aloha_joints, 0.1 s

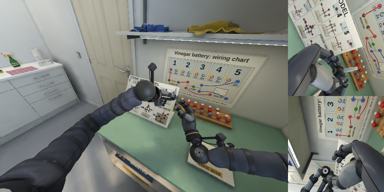R joints 77 42 -111 119 -51 -72 -121, 550 -60 269, 46 72 52, 89 -41 -21, 38, tips 15 20 125, 23 73 126, 6 73 125, -10 40 66, -22 39 60. L joints 63 21 -48 117 38 -91 152, 562 -20 297, 42 -85 -33, -60 -53 60, 25, tips 15 -25 124, 24 -65 126, 6 -65 125, -10 -43 56, -22 -41 52. Torso joints 710. Base. Head 14 35. Camera 136 22 589, 79 20 -58, 25 -97 0
[1.094, 0.374, -0.843, 2.044, 0.666, -1.595, 2.647, 0.26, 0.015, -0.025, 0.124, 0.024, -0.065, 0.126, 0.006, -0.065, 0.125, -0.010, -0.043, 0.056, -0.022, -0.041, 0.052, 1.338, 0.737, -1.941, 2.084, -0.888, -1.265, -2.114, 0.39, 0.015, 0.020, 0.125, 0.023, 0.073, 0.126, 0.006, 0.073, 0.125, -0.010, 0.040, 0.066, -0.022, 0.039, 0.060, 0.710, 0.000, 0.000, 0.000, 0.251, 0.613]

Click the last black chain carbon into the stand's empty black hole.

[1.093, 0.374, -0.843, 2.044, 0.666, -1.594, 2.647, 0.11, 0.016, -0.034, 0.123, 0.023, -0.060, 0.124, 0.006, -0.061, 0.124, -0.010, -0.043, 0.056, -0.022, -0.041, 0.052, 1.332, 0.780, -1.915, 2.123, -0.800, -1.195, -2.018, 0.29, 0.015, 0.026, 0.125, 0.023, 0.067, 0.126, 0.006, 0.069, 0.125, -0.010, 0.040, 0.066, -0.021, 0.039, 0.059, 0.710, 0.000, 0.000, 0.000, 0.250, 0.613]
